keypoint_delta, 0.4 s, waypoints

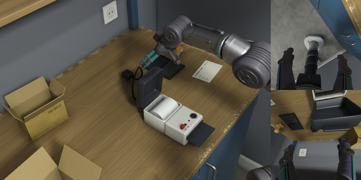R 29 570 785, -35 81 47, -72 9 -69, 83, tips 0 -50 96, 8 49 97, -8 49 97. L 188 606 248, 0 100 0, -8 0 100, 83, tips 0 50 96, 8 -49 97, -8 -49 97. Camera 794, -4 67 74, 100 6 0

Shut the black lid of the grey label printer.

R503516496505502499504504500t500500500i500500500m500499501 L500500500
